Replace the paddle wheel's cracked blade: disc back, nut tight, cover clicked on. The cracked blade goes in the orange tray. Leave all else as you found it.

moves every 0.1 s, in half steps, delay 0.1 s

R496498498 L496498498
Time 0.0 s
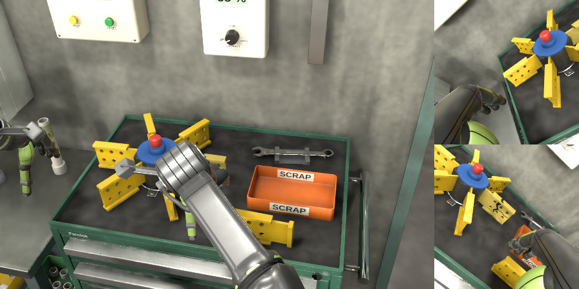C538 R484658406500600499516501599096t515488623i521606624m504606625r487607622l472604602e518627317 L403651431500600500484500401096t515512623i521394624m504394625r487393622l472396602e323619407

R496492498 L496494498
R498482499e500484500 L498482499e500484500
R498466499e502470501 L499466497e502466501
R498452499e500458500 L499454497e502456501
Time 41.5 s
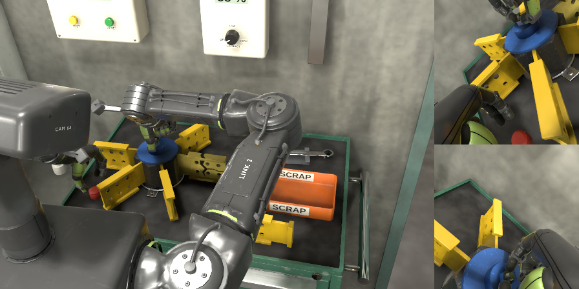C538 R454675478500600500512500599005t517533606i518561608m507544565r490541558l479540553e520619419 L414687462500600500460501408042t515482624i524424625m506425625r490460566l478461559e327632428

R501498498500440500500t500500499m500501501r500501501l500501500e538512484
R503498499501410498500m500500502l500500501
R503498499501408498500t501501500m500500503r500499502l500500502e542516479
R503498499500416500500t501503499i501495498m500500501
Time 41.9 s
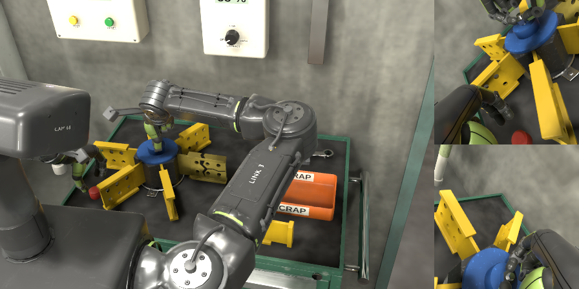C538 R454675478500600500466500594005t518532606i518561608m507544566r490542558l478540553e527622416 L414687462500600500460501408042t515482624i524424625m506425625r490460566l478461559e328632428

R501498498500418500500t500504499m500500499r499500499l500501499
R501498498503418499500t500504498m500500497
R500498500503416499500i501495498r500501498l500501498e484560517
R500500500501410498500m500501498e463572525
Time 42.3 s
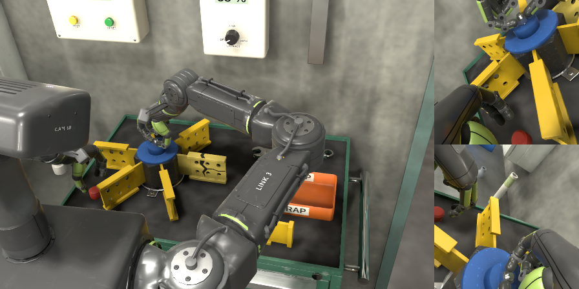C538 R454675478500600500418500558005t518532606i518560608m507544565r490542558l478541552e531628415 L414687461500600500460501408042t515482624i524424625m506425625r490460566l478461559e327632428

R501500498500404500500t500503499i501496499m500501500
R501502498498400499500t499502499m500500501l501499501
R499500497499402497500i500497499r500500501
R500500496501432498500t500500499i500499499m500499500r500500501l500501500
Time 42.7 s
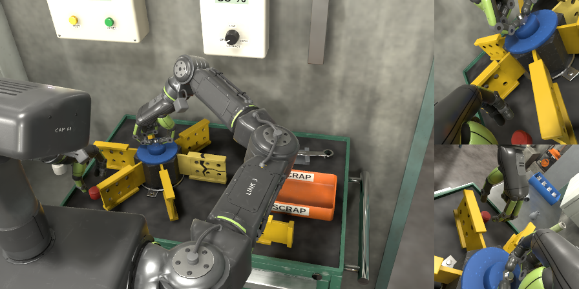C538 R454674479500600500400500491005t519532606i519561608m507545564r490542557l478541552e519638422 L414687461500600501460501408042t515482624i524424625m506425625r490460566l478461559e328632428

R502500496501476498500t500499500i500501500m500500499r500500499l500501499
R503500497501534498500t500497500i500503500r500500499
R505500498501580498500t499495502i499504500
R506498496500598500500t499496501e583494464
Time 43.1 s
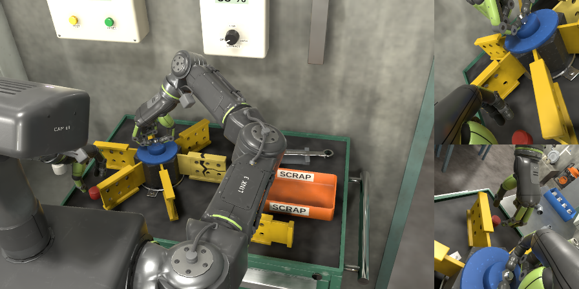C538 R454675479500600500401500490009t519530606i518563608m507544564r490542557l478542551e514638424 L414687462500600500460501408042t515482624i524424625m506425625r490460566l478461559e328632428

R504496495501596503500t499499500i499503500m500499504r500498502l500498502
R500494496501592503500m500500506r500497504l500499503
R500496496501588503500m500500506r500499506l501498504
R499496497501586503500m500500506r500500505l501499505
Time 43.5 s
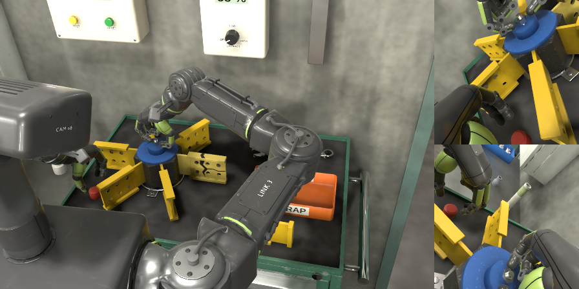C538 R454675478500600500417500556012t518528607i517566608m507544568r490540560l478540554e529635416 L414687461500600500460501408042t515482624i524424625m506425625r490460566l478461559e327632428

R502498496499588502500
R502498496499590502500m500500503r500500502l500500503
R500498496499596502500r500500502
R499498497499602502500
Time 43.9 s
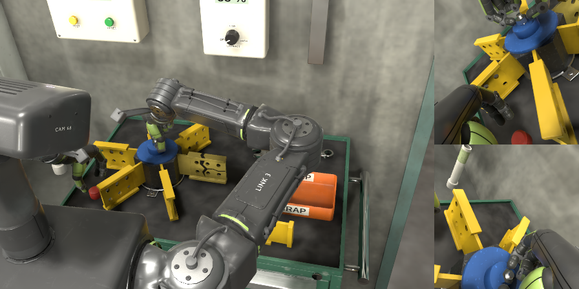C538 R455675478500600500469500595012t518528607i517566608m507544573r490540564l479539559e530629416 L414687462500600500460501408042t515482624i524424625m506425625r490460566l478461559e327632428

R499496497500608500500
R499498497500610500500e412484536
R500498496500608500500
R500498496498608499500e399482526
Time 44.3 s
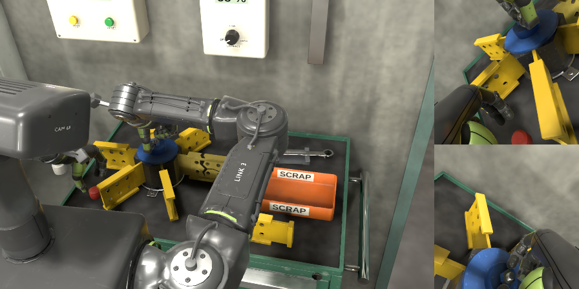C538 R454675478500600500546500589012t518528607i517567608m507544574r490540565l479539559e515625422 L414687462500600500460501408042t515482624i524424625m506425625r490460566l478461559e328632428

R501500494497608501500e394466517
R500498496500606500500t500504500i501496500
R500498496500576500500t500505500i501494500e429504508
R501500494500538500500
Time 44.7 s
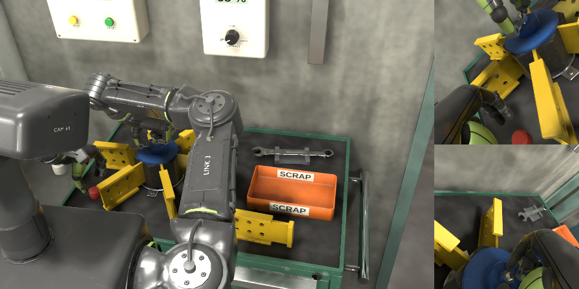C538 R454675478500600500595500532009t518530607i518565608m507544574r490540565l479539559e495621426 L414687462500600500460501408042t515482624i524424625m506425625r490460566l478461559e328632428

Ri500500499
R502498496500494500500t500499499i500496498
R501496498500458500500t500505496i501491495m500500498r500500498l500500498e527474492
R503496499500420500500t501511494i503486493m500500497r500500497e561460485
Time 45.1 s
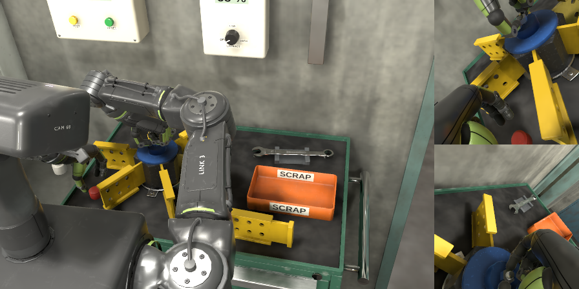C538 R454675478500600500596500528006t518532606i518562608m507544574r490540565l479539559e491622427 L414687462500600500460500408042t515482624i524424625m506425625r490460566l478461559e328632428

R503496497500398500500t501510495m500500497l501500497
R501496498500394500500i502488494m500500497r500500497
R501496498500394500500t501508496i501489495m500500497r500500497l501501498
R501496498501394498500t501507497i501491496m500500497l500501498
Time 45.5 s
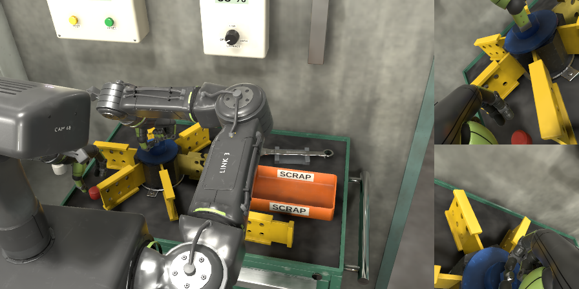C538 R454675478500600500552500585005t517533606i518561608m507544570r491540562l479539556e507616423 L414687461500600500460501408042t515482624i524424625m506425625r490460566l478461559e328632428

R501496498501392498500t501505498i501492497m500500497r500500497l500500498
R501498498500394500500t501504498i501494497m500500497l500500498
R501498498500402500500t500502499i500495498m500500497r500501497l500501498e557526474
R500498500502412501500t500501499i500496498
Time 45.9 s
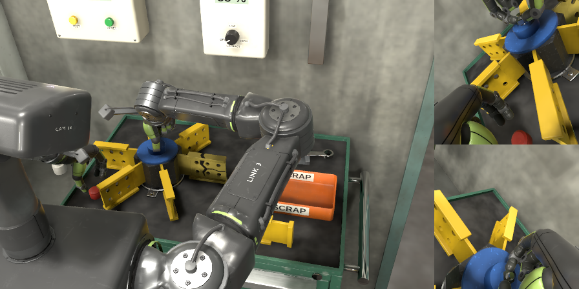C538 R454675478500600499476501597005t518533606i519561608m507544566r491540559l479540553e526621417 L414687462500600500460501408042t515482624i524424625m506425625r490460566l478461559e327632428

R500498500502418501500i500497499r499502500
R500498500500420500500t500500499m500500502r499501501l500500501
R500498500501418498500i500498499m500500503r500500503l500499502
R500500500501414498500m500500504l500499503e477558518
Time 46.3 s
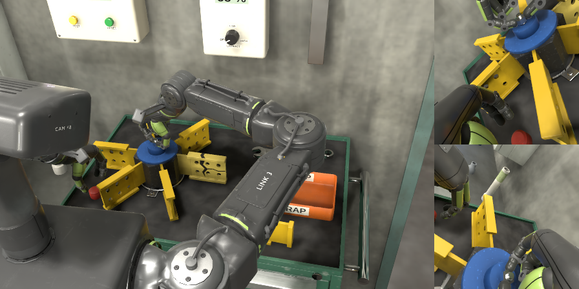C538 R454675478500600499424500565005t518532606i518561608m507544565r490542558l478541553e531627415 L414687461500600500460501408042t515482624i524424625m506425625r490460566l478461559e327632428

R501500498501408498500r500500503
R501500498501402498500t500502499i501497498r500500501
R499500497501396498500i501496498m500500499r500500499l501500499
R500500496500412500500i501498499m500500499r500500499l500500499
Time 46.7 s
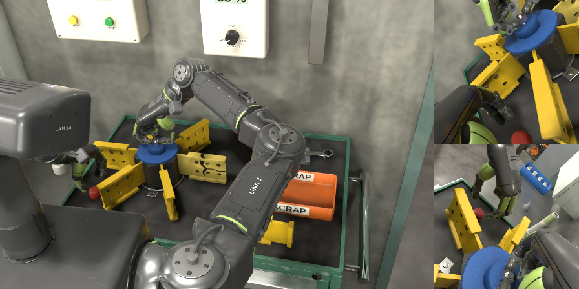C538 R454674479500600500400500501005t519532606i518561608m507544568r490541561l478540555e522637420 L414687462500600500460501408042t515482624i524424625m506425625r490460566l478461559e328632428

R500500496500448500500t499500500i500500501m500499500l499500500
R502500496500480500500t499497500i499502500m500500501r500500501l500500501
R502500496t500495500i499504500
R502500496501500498500i499504500
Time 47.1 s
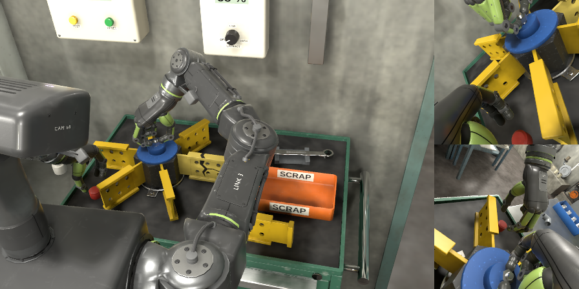C538 R453674479499600500405499468008t518530606i518562608m507544568r490541561l478540555e510637425 L414687462500600500460501408042t515482624i524424625m506425625r490460566l478461559e328632428

Rt500499500i500504500m500500501r500500501l500500501
Rm500500503r500500502l500500502
Rt499500500i500500499m500500504r500499503l501499503
Rm499500504r500499503
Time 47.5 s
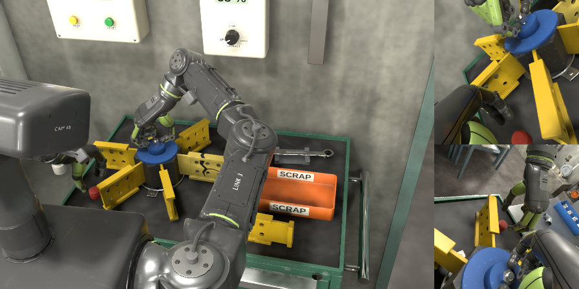C538 R453675479500600500405500468012t518528606i518567608m507544571r490541562l478540557e510637425 L414687462500600500460501408042t515482624i524424625m506425625r490460566l478461559e328632428

R505498498
Rr500500502l500500501
Rm500500501
hold
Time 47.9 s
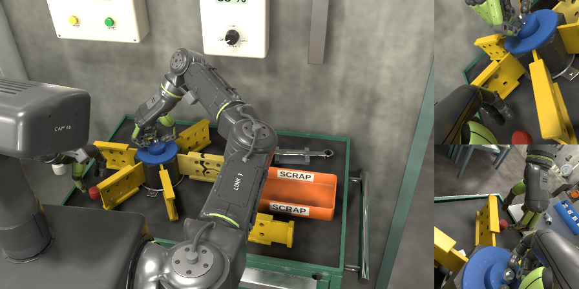C538 R454675479500600500405500468012t518527606i517566607m506543574r490540566l479539559e510637425 L414687462500600500460501408042t515482624i524424625m506425625r490460566l478461559e327632428

hold
R503496497500544500500
R503496497500588500500e589500466
R507496494501600503500
R505494493503596503500
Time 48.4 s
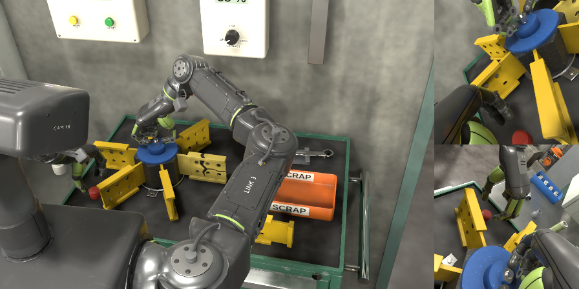C538 R454675479501600500400501509012t518527606i517566607m506543574r490540566l479539559e519637422 L414687462500600500460501408042t515482624i524424625m506425625r490460566l478461559e327632428

R502496496501590503500e547468472
R499496497501586503500
R499496497501584503500
R500498496499584502500
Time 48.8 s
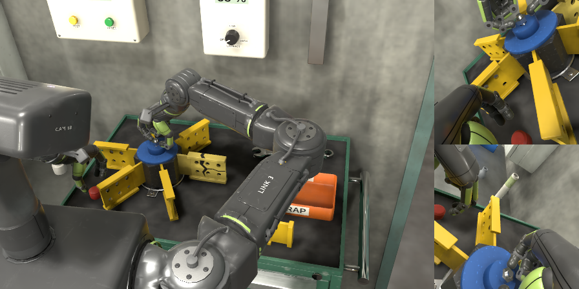C538 R455675478501600500427500568012t518527606i517566607m506543574r490540566l479539559e531631415 L414687461500600500460501408042t515482624i524424625m506425625r490460566l478461559e327632428

R500498496499584502500e483480508
R500496496499592502500
R500496496499600502500
R499496497502606501500e429474533
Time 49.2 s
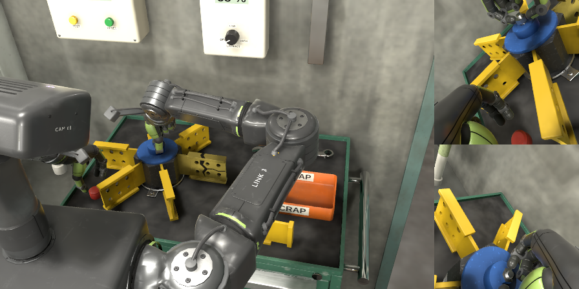C538 R455675478500600499484501599012t518527606i517566607m506543574r490540566l479539559e528625416 L414687461500600500460500408042t515482624i524424625m506425625r490460566l478461559e328632428

R499498497500608500500
R500498496500608500500
R500500496499608502500e402498530
R501500494497608501500e399490522
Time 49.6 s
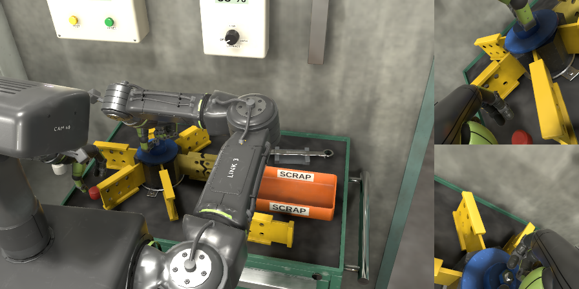C538 R454675478500600501559500581012t518527606i517566607m506543574r490540566l479539559e512622423 L414687462500600500460501408042t515482624i524424625m506425625r490460566l478461559e328632428

R501498494497608501500t500501500i500499500e397494516
R500498496500584500500t500505500i501495500
R500500496500546500500
hold
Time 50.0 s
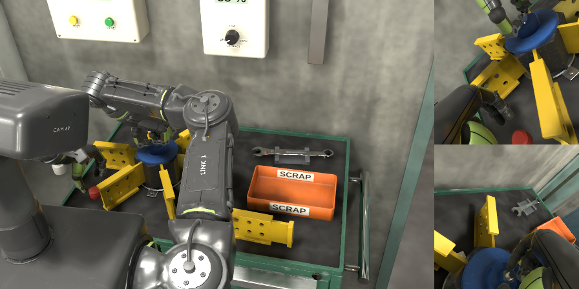C538 R454675478500600500597500526008t518530606i518563608m506543574r490540566l479539559e493621427 L414687462500600500460501408042t515482624i524424625m506425625r490460566l478461559e328632428

R504498495500498500500i499500500
R503498497500466500500t500498500i500499500e519482497
R503496499501426498500t500504498i501493497m500500498r500500498l500500499e554460486
R503496499500402500500t501511494i503487493m500500497r500500497l500500497
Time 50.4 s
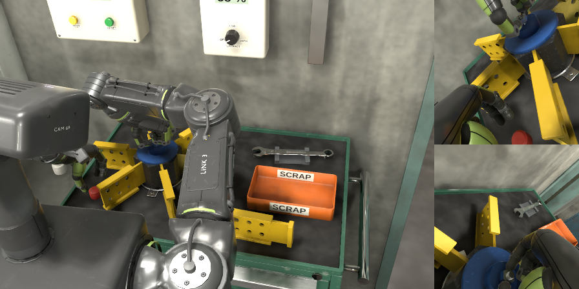C538 R454675478500600500592500539007t518531606i518562608m506543574r490540566l479539559e493620426 L414687462500600500460501408042t515482624i524424625m506425625r490460566l478461559e328632428

R503498497500394500500t502513493i503486492m500500497l501500497
R503496499500394500500t502511495i502488494m500500497r500500497
R503496499500394500500m500500497r500500497l501501498
R501496498500394500500t502509496i500490495m500500497l500500498
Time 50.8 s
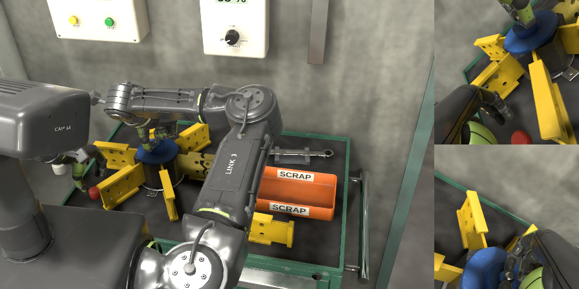C538 R455675478500600499537500593005t517532606i520561608m506543570r491540562l479539556e512617422 L414687462500600500460501408042t515482624i524424625m506425625r490460566l478461559e328632428

R501496498503394499500t502508497i500491496m500500497r499500497l500500498e574522469
R501498498502400501500t502506497i501493497m500500497l500500498
R503498499500410500500t502505497i501494497m500500497r500501497l500501498
R503498499500416500500t501503498i501495498m500500497l500501498
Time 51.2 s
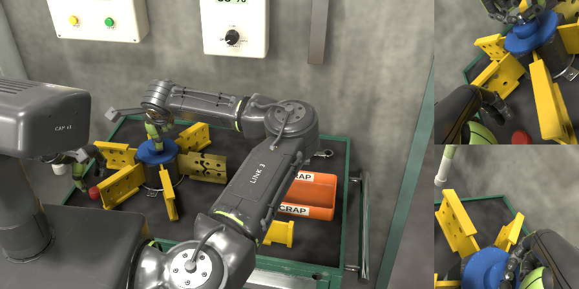C538 R455675478501600500463500593005t517533606i518561608m506544566r490540559l479540553e528621416 L414687462500600500460501408042t515482624i524424625m506425625r490460566l478461559e327632428

R501498498500420500500t501502499i501496498m500501498
R501498498500420500500t500501499i501496498r499502499l500501500
R501498498500416500500m500501501r499501500e479556519
R501500498498410499500m500500502r500501501l500500501
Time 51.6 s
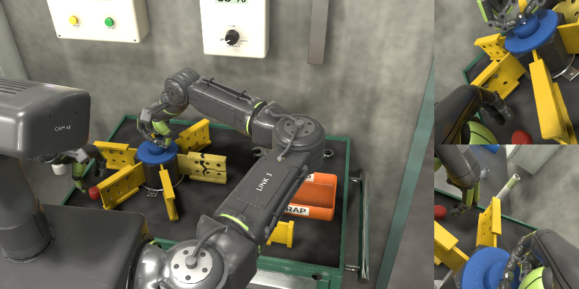C538 R454674478501600500417500555006t518532606i518562608m506544564r490542557l478541552e531629415 L414687462500600500460501408042t515482624i524424625m506425625r490460566l478461559e327632428

R501502498498404499500
R501500498500398500500t500502499
R502500496500406500500i500497499
R502500496500440500500t500501500i500499500
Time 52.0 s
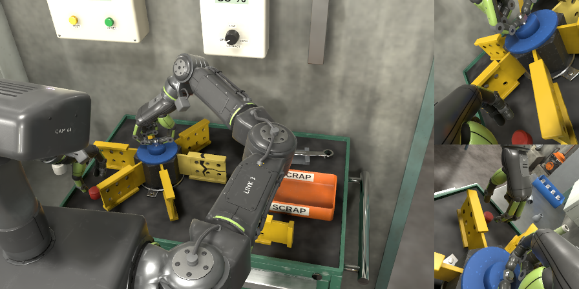C538 R454674479500600500401500487006t518532606i518561608m506544565r490542558l478541553e518637422 L414687462500600501460501408042t515482624i524424625m506425625r490460566l478461559e327632428

R503500497500488500500t500498500i500502500
R505498498503546499500t500496502i500504500e550498480
R505498498503586499500t500496500i500504500
R506496496502598501500m500500501r500499501l500500501
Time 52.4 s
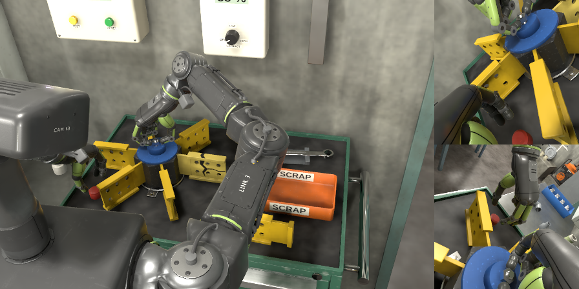C538 R454675479501600500400501493010t518529607i518564608m506544566r490542558l478541553e515637423 L414687462500600500460501408042t515482624i524424625m506425625r490460566l478461559e328632428

R502496494501596503500t499499499m500499504r500500502l500500502
R500496496501590503500m500499505r500500502l500500503e544468473
R499496497501584503500i499500500m500500504r500500502l500500502
R499496497501582503500r500500502l500500502
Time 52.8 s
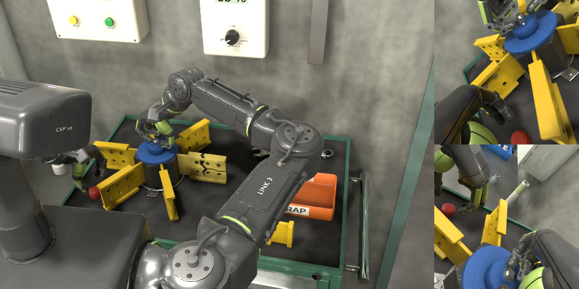C538 R455675478501600500419501558012t518528606i518566608m506543570r490542560l478541555e530633416 L414687461500600500460501408042t515482624i524424625m506425625r490460566l478461559e328632428

R500498496501584503500m500500503
R502496496501588503500r500500502l500500502
R500496496499594502500m500500502
R500498496499602502500m500500501r500500502
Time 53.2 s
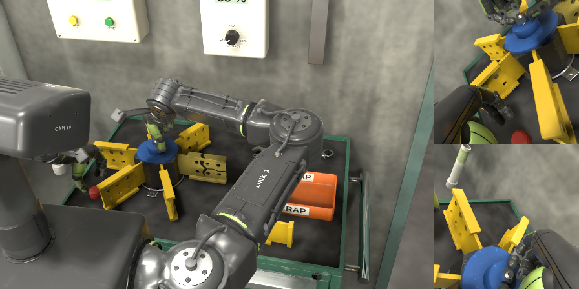C538 R455675478500600500470500595012t518528606i517566608m506543573r490542563l478541557e530625415 L414687461500600500460500408042t515482624i524424625m506425625r490460566l478461559e328632428

R499498497499606502500m500500501r500498503l501498502
R499498497499608502500e413482534
R500498496500610500500r500499501l501499501
R501498494500610500500r500500501
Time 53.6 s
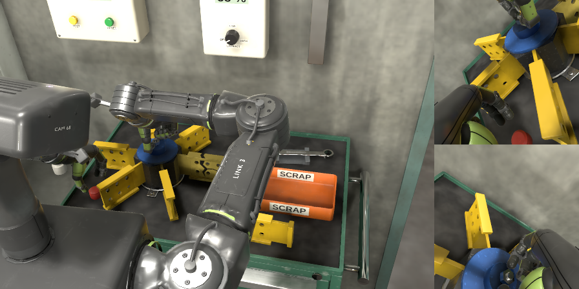C538 R455675478499600500545500589012t518528606i517566608m506543574r490540566l479539560e516621422 L414687462500600500460500408042t515482624i524424625m506425625r490460566l478461559e328632428

R500500496497608501500e399496522
R500502496497606501500t500503501i501496500e398492515
R500498496500578500500t500505501i501495500
R501498494500538500500t500504500i501495500
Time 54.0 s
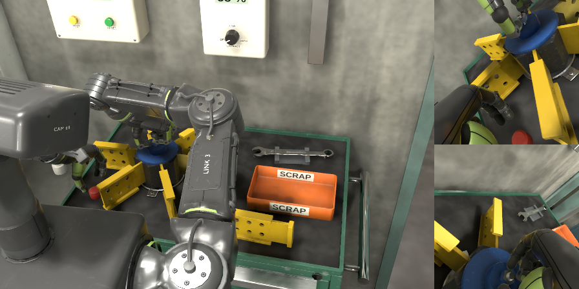C538 R454675478500600500595500532010t518529607i518564608m506543574r490540566l479539560e495620426 L414687462500600500460501408042t515482624i524424625m506425625r490460566l478461559e328632428

R504498495t500503500i500499500
R503498497500496500500t500500498i500497498r500500499
R502498496t500506496i501491495m500500498r500500497l500500498
Rt501512494i502487493m500500497
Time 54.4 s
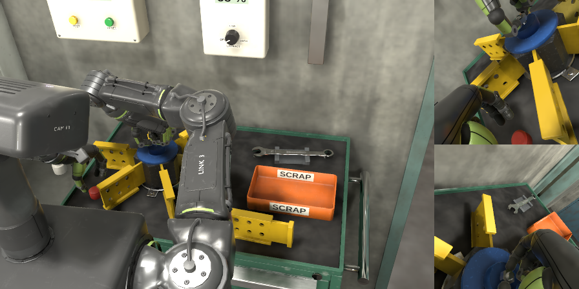C538 R454675477500600500597500524006t518531606i518562608m506543574r490540566l479539559e491621427 L414687462500600500460501408042t515482624i524424625m506425625r490460566l478461559e328632428

Rt501511495i502489494m500500497r500500497l501500497
Rt501510496i502490496m500500497r500500497
Rt501508497i502491497m500500497l501501497
Rt500506497i501492497m500500497r500500497
